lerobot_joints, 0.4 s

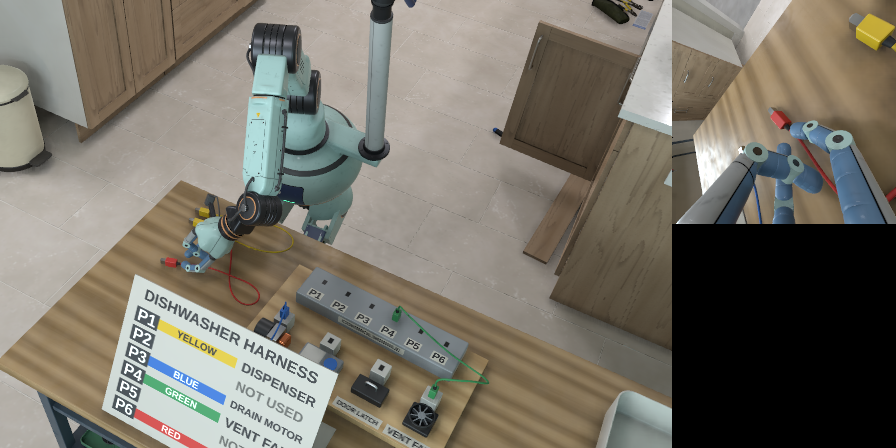R joints -21 24 101 -57 60 -54, 507 21 39, 25 -63 -74, -28 69 -67, 26, tips 0 28 102, 15 8 147, -15 9 146. Torso joints 152. Base. Camera 1374 736 1333, -64 -26 -72, -46 88 9
{"j1.pos": -21.2, "j2.pos": 24.0, "j3.pos": 100.8, "j4.pos": -56.7, "j5.pos": 60.1, "j6.pos": -54.2, "grip.pos": 18, "thumb_x.pos": 0.0, "thumb_y.pos": 28.4, "thumb_z.pos": 102.5, "index_x.pos": 14.7, "index_y.pos": 8.4, "index_z.pos": 146.7, "middle_x.pos": -15.3, "middle_y.pos": 8.8, "middle_z.pos": 146.4, "t1.pos": 151.6, "forward.pos": 0.0, "left.pos": 0.0, "turn_left.pos": 0.0}

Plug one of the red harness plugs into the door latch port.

{"j1.pos": -19.1, "j2.pos": 25.7, "j3.pos": 98.6, "j4.pos": -54.2, "j5.pos": 59.8, "j6.pos": -55.5, "grip.pos": 18, "thumb_x.pos": 0.0, "thumb_y.pos": 28.2, "thumb_z.pos": 101.9, "index_x.pos": 14.6, "index_y.pos": 8.4, "index_z.pos": 146.7, "middle_x.pos": -15.1, "middle_y.pos": 8.8, "middle_z.pos": 146.4, "t1.pos": 151.6, "forward.pos": 0.0, "left.pos": -0.1, "turn_left.pos": 0.0}
